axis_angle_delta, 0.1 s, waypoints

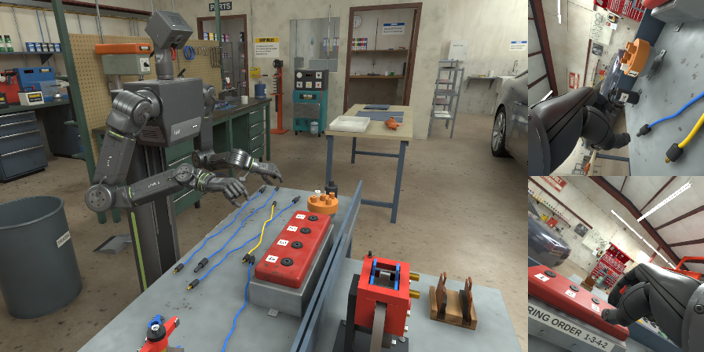R 457 -206 213, 68 3 -73, 73 -11 67, 21, tips 13 16 104, 13 62 105, 5 37 63, -8 33 56, -18 33 50. L 418 192 125, 23 54 -81, -94 -9 -32, 20, tips 13 -17 104, 13 -62 106, 5 -37 63, -9 -33 56, -18 -33 50. Base. Camera 894 -1053 647, -37 86 -35, 92 39 -2

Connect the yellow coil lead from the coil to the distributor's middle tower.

right position: -0.4 0.6 -5.1; rotation: -0.85 0.47 -0.25 26.1; gripper: 2.1; thumb: 0.0 -0.1 0.0; index: 0.0 0.0 0.0; middle: 0.0 0.0 0.0; ring: 0.0 0.0 0.0; little: 0.1 0.0 0.0
left position: -0.7 -0.5 -3.0; rotation: 0.60 0.70 0.39 10.7; gripper: 2.1; thumb: 0.0 0.0 0.0; index: 0.0 0.0 0.0; middle: 0.0 0.0 -0.1; ring: 0.0 0.0 0.0; little: 0.1 0.0 0.0
base: 0.0 0.0 0.0
